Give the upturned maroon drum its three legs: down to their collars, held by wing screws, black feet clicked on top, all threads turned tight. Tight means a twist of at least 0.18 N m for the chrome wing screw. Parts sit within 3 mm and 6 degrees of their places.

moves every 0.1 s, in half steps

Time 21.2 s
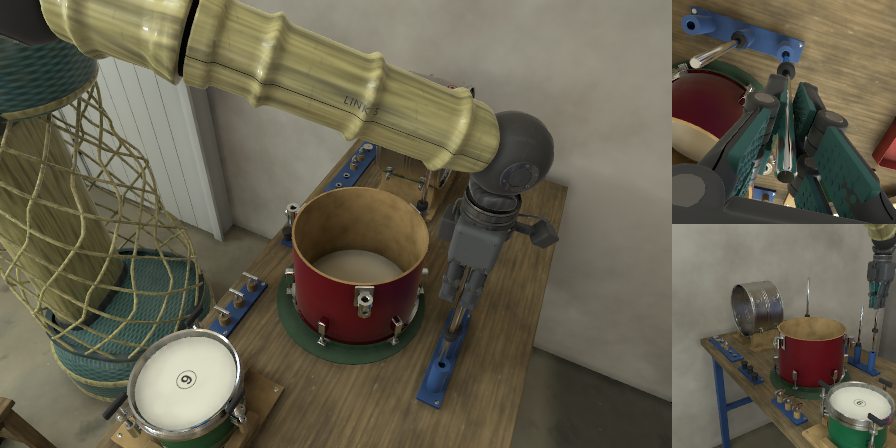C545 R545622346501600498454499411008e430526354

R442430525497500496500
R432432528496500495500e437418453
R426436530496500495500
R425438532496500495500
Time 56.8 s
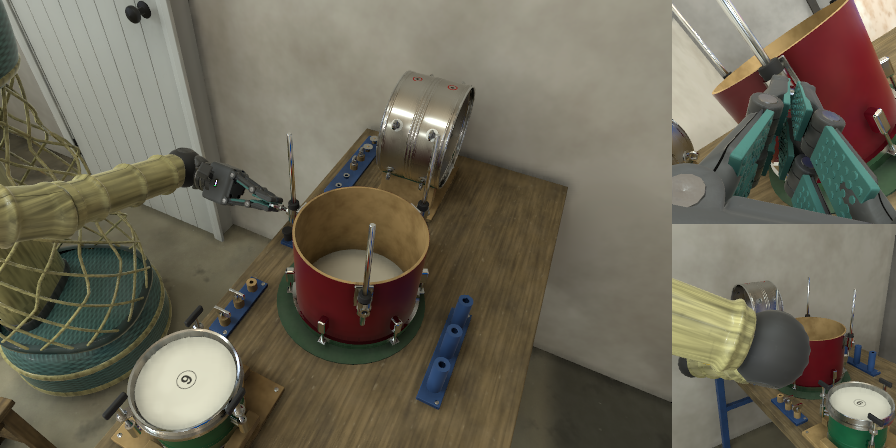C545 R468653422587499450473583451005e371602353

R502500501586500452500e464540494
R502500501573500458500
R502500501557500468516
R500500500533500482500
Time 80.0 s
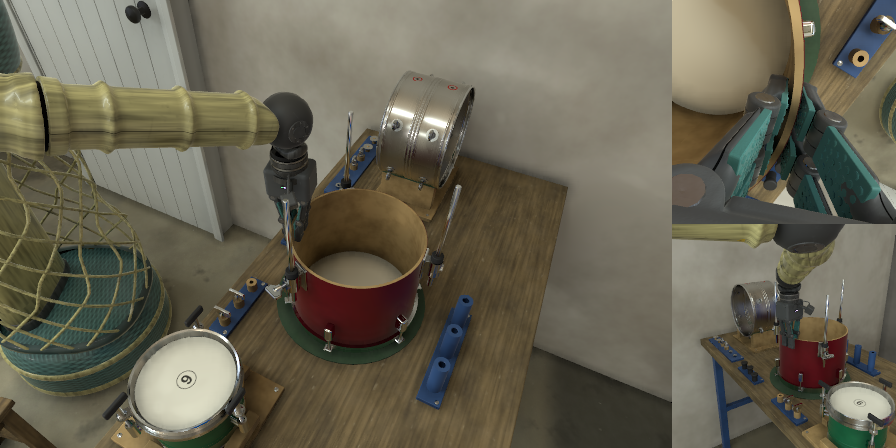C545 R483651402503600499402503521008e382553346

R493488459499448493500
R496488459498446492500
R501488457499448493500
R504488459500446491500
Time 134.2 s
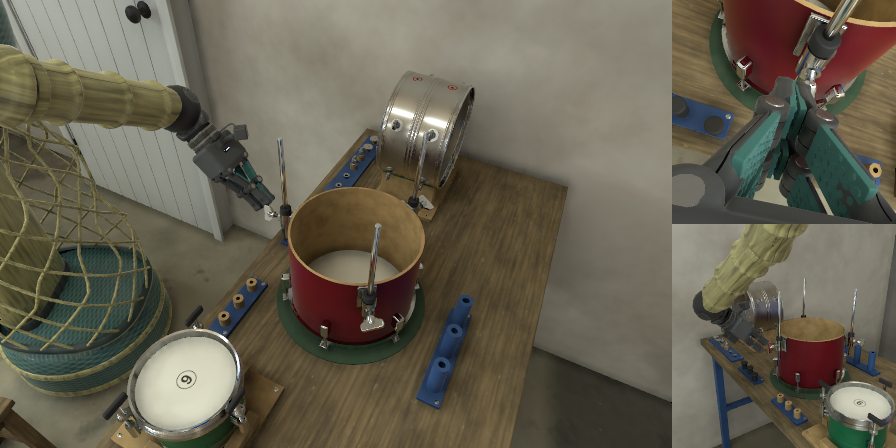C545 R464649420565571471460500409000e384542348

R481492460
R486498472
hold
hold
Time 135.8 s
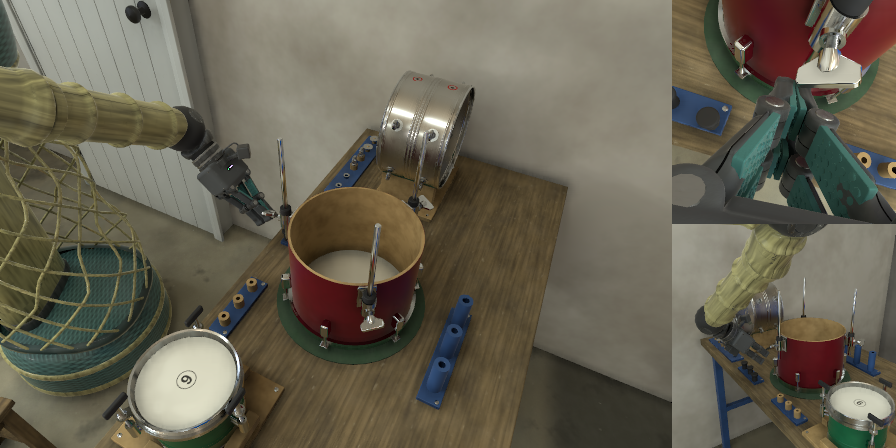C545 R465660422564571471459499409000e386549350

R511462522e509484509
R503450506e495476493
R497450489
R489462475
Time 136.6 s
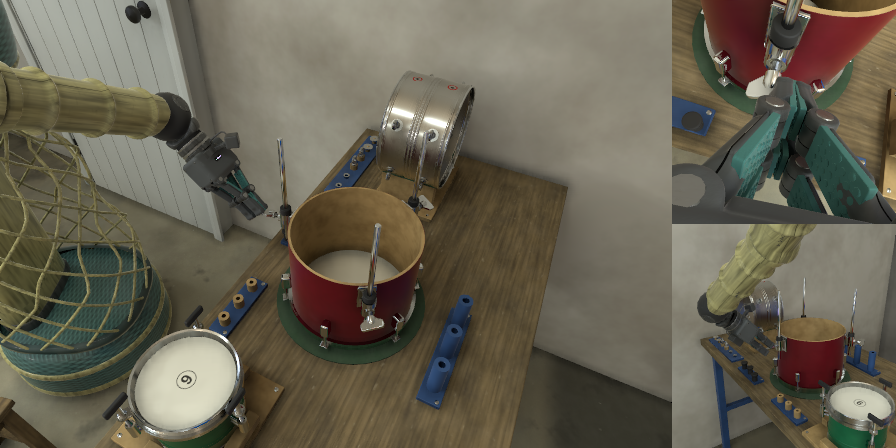C545 R461650413565571471460500409000e378542342

R491538479
R498548495
R507546513
R510536526
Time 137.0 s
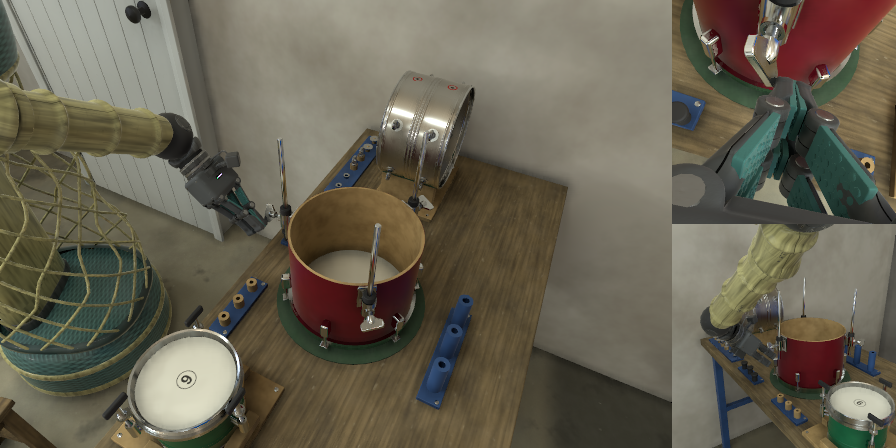C545 R461660412565571471459500409000e379547343

R517518539
R519504545e533510535
R520488546e527504529
R516480537
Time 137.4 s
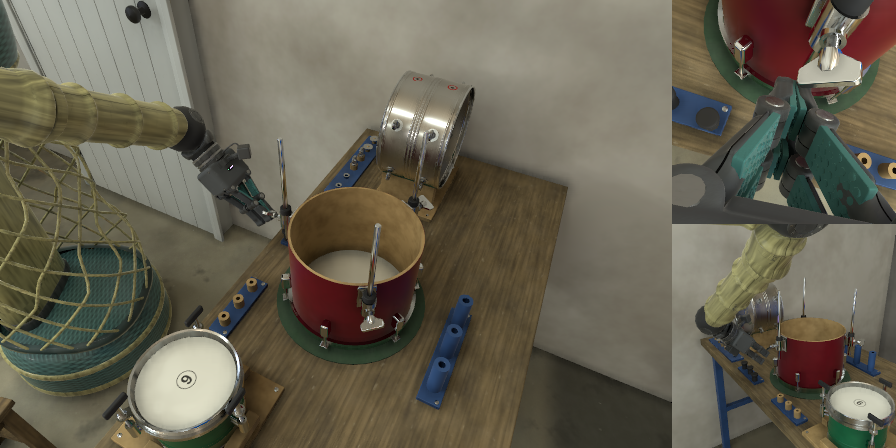C545 R465660422564571471459499409000e386549350

R509482521
R499492511
R486498508496500500500
R476498510488496500520
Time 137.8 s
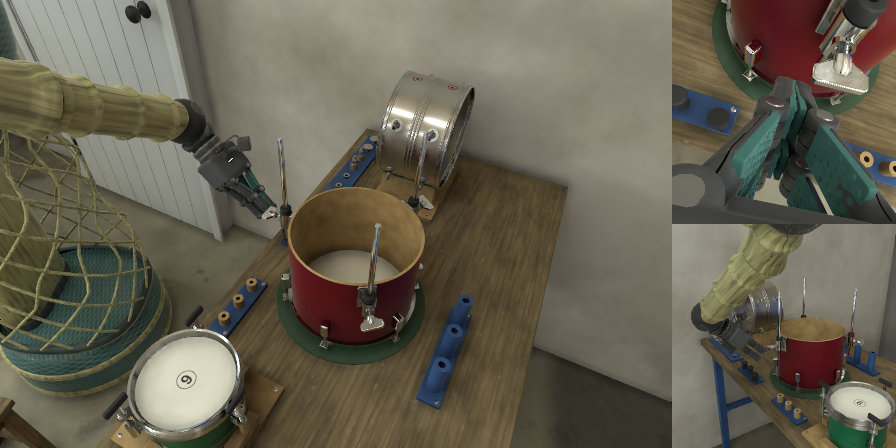C545 R464658424565570469460497409000e388548352

R477496503463486500500
R482492495438476500500e551484560
R488492493422470500500e561486580
R491490491414468498520e565482593
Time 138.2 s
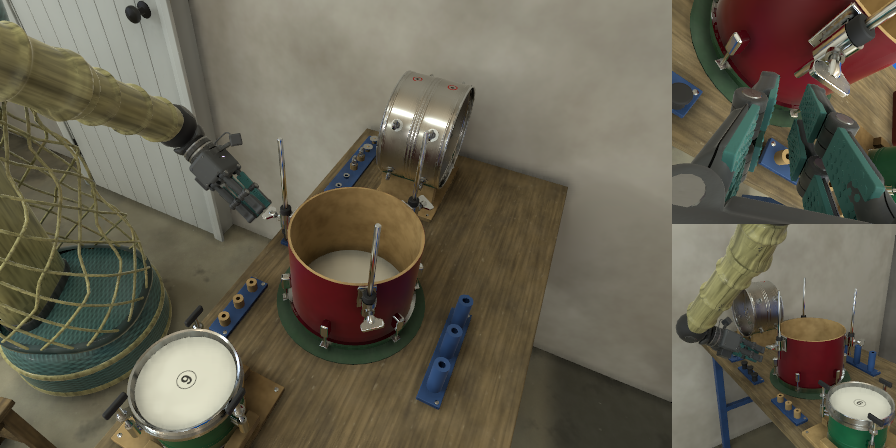C545 R460657423572551454477455414023e397545363

R495488488412468497500e565484605
R496488486411468499500e557488603
R499488486411468499500e553494607
R501488487413470500500e546496606
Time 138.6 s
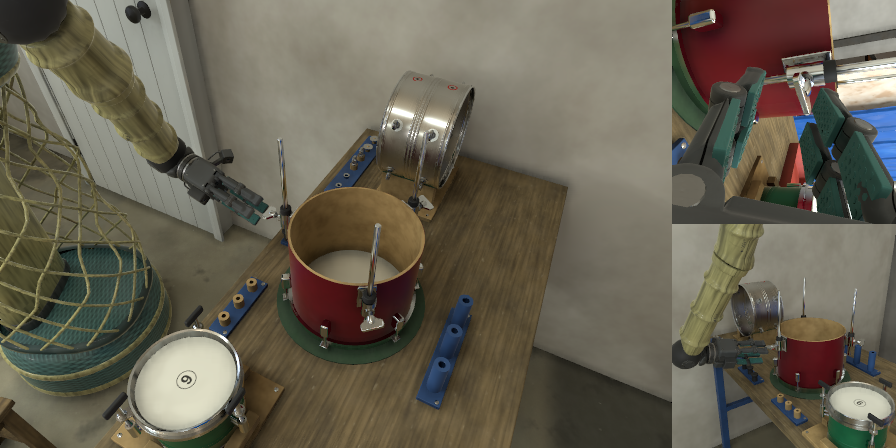C545 R460654420585517451492411456040e409541385

R501490489425474499500
R499492493441480499500
R500492496467488498500
hold
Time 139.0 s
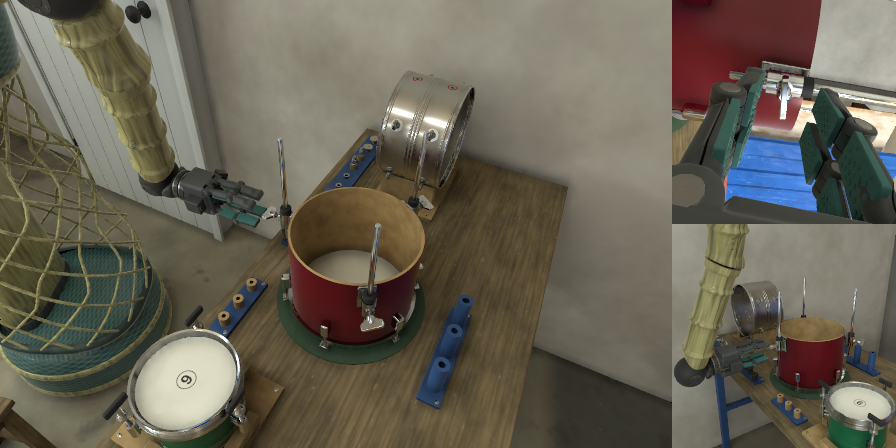C545 R460653419591500459495401489040e415541401

hold
hold
hold
R510500499485500506490
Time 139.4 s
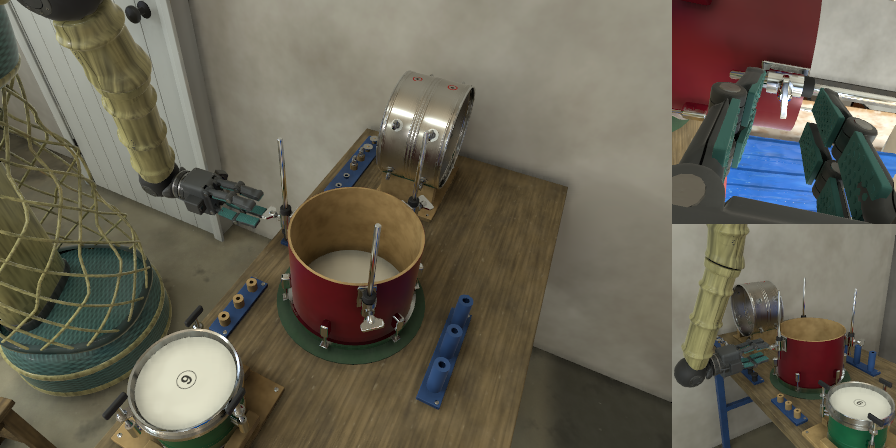C545 R460653418591500459495401490040e415541401

R520498493475500511484
R525498491478500511500
R524498493487500507477
R516500493494500503500
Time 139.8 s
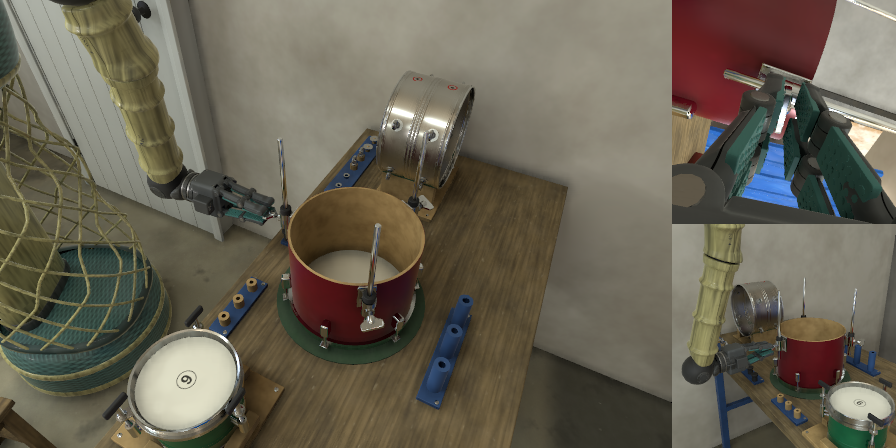C545 R465653417591500459502400504005e416538407

R506500497
hold
R504498497504502497500
R504500497525502489500e491508463
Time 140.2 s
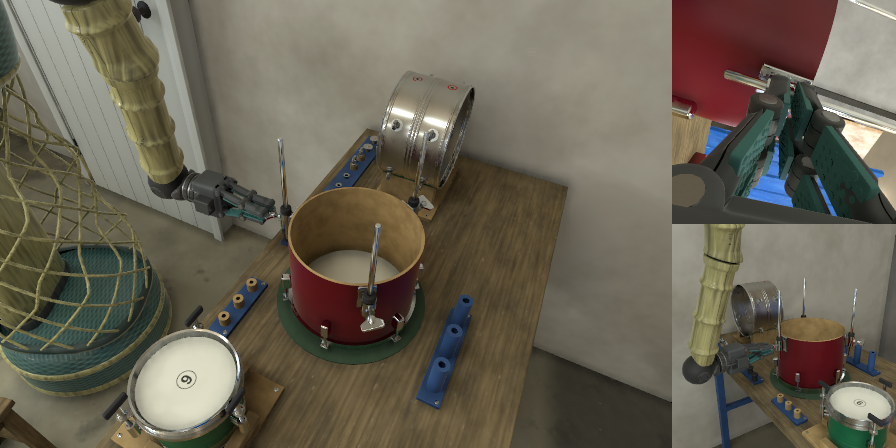C545 R465653417591500459501400501005e416538407

R504500497551500478500
R504500497574502466500e471532408
R503500499590502458500
R503500499597502458500
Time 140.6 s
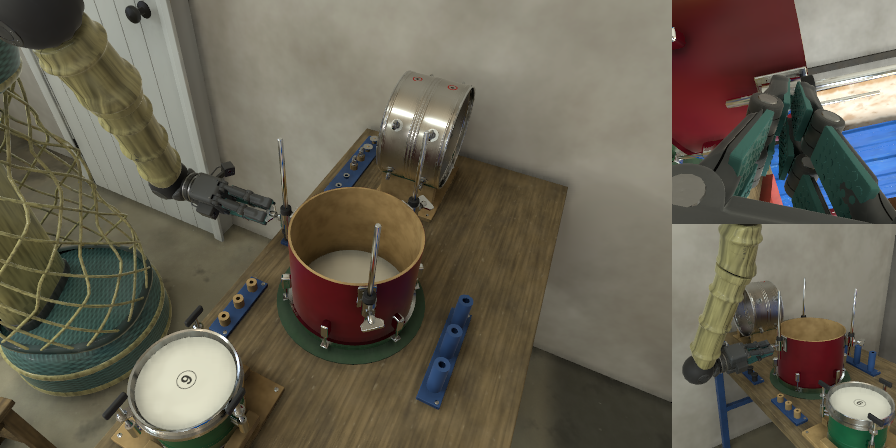C545 R465653417591499459476418447005e411545390

R503502499599500457500
R503502499598500456500e450556408
R504502500598500456500
R504502500598500456500
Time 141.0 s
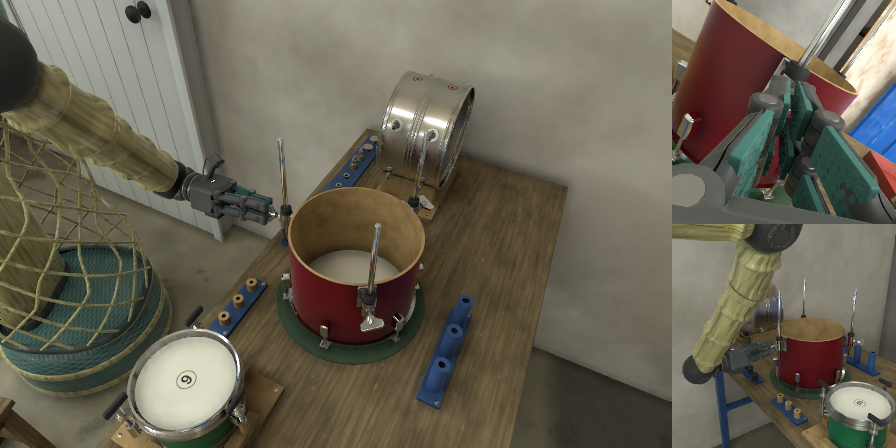C545 R465653416591500459460484410005e401556371

R504502500599500457500e446566433
R503502502599500457500
R504502500598500456500
R503502502589500460500
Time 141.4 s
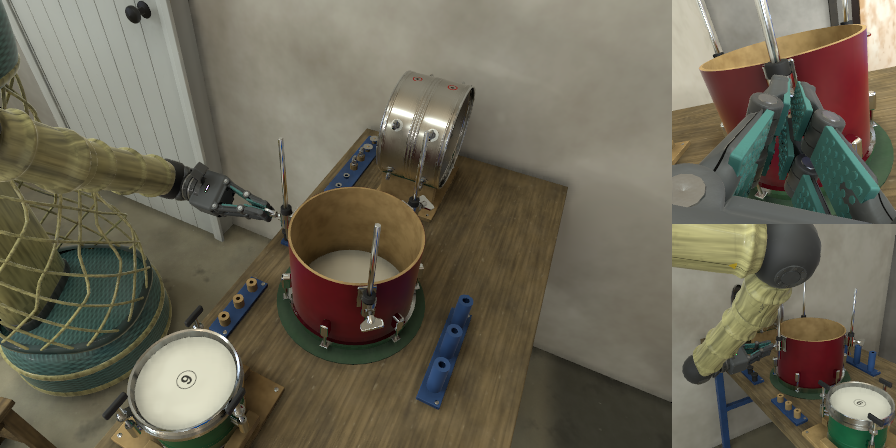C545 R465653416591500459467557425005e390568358

R503502502579500464500e459548466
R503502502576500467500
R503502502573500467500
R503502502563500473500
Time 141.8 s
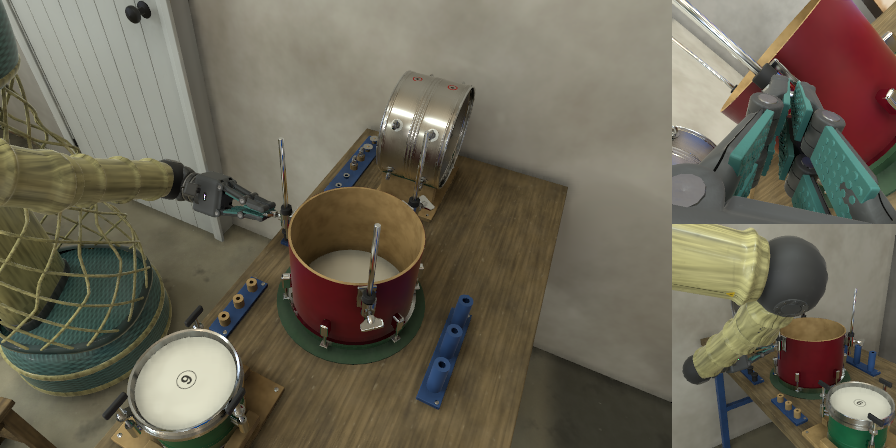C545 R465653416591500459485592465005e383577352

R503502502549500477500
R503502502531500485500
hold
hold
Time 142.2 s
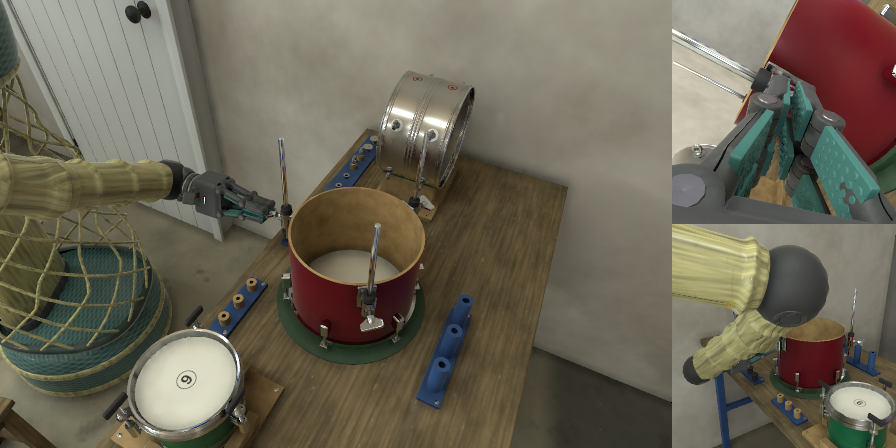C545 R465653416591499459492598480005e381580351

R503500504505500498520
hold
R501500503
R495500502
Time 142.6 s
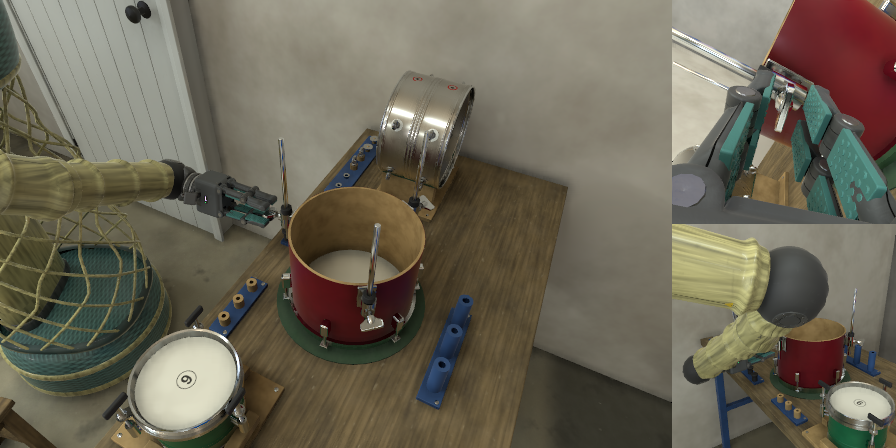C545 R465653417591500459492598482026e381580351

R484500507499500502500
R476500514497502505512
R474502527489504519500e504500505
R475506537481504535500
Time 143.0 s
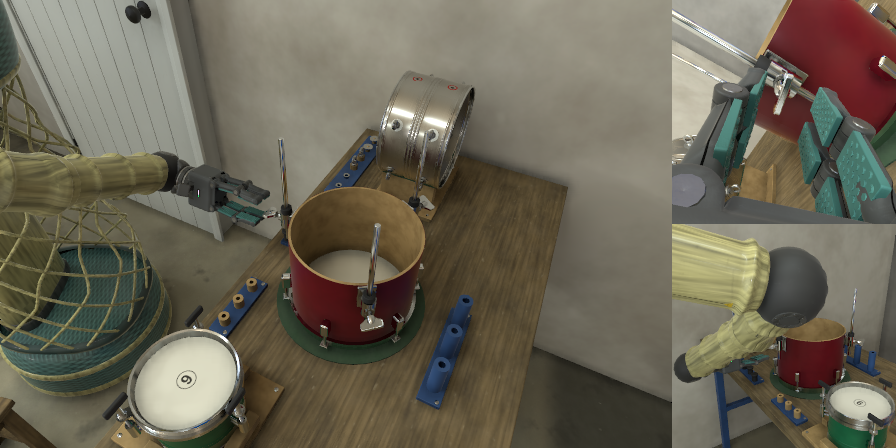C545 R460654421590507457482595476038e381580351

R484510541476502551500
R499514543477500565500
R514516540482498573500e532454520
R526518535486494575500e529454518
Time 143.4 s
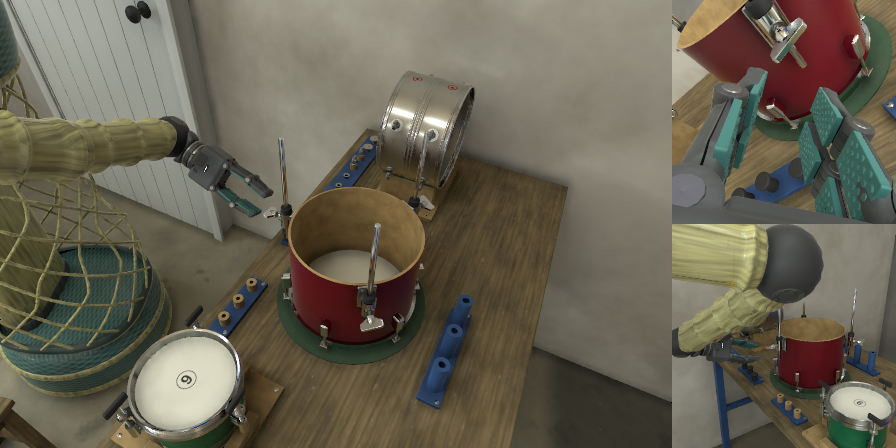C545 R461657429579541455441571462038e387573355

R536520529491486573500e527450517
R542522523497482571500e526450519
R540520518501478569500e520452513
R535518515504472566500e517458514
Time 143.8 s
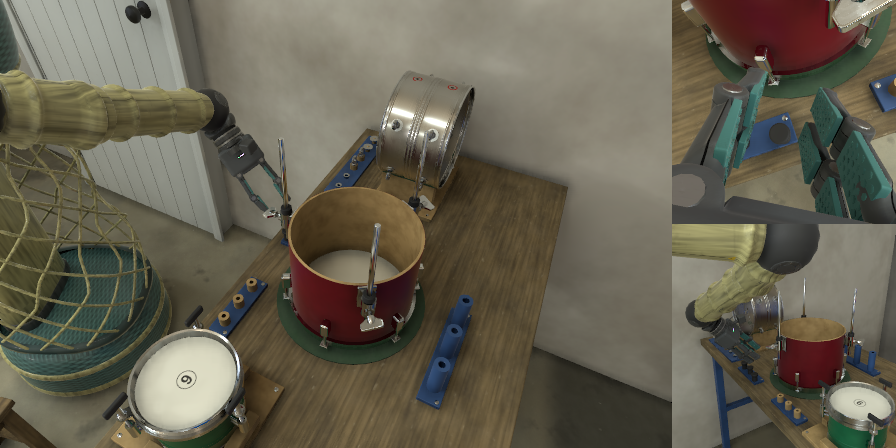C545 R470662434554576463420531449038e393563360

R529516509508468564500e511466509
R523514504511466559500e508476507
R515512502516462554500e503484502
R510508503517458551500e502492501
